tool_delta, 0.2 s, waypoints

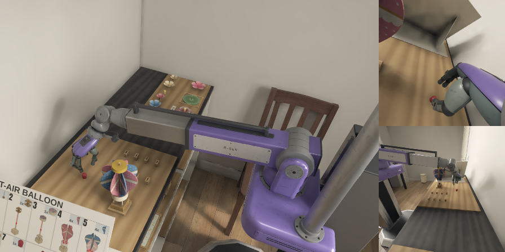R -289 924 828, 2 100 0, -74 2 -67, 38, tips 15 20 122, 23 73 123, 6 73 123, -8 31 78, -18 32 70. Base. Camera 1026, 8 63 78, 99 -13 0

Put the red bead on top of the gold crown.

R479504520499499502497t500501500i500500500m500501500r500500499l500500500 B500499500
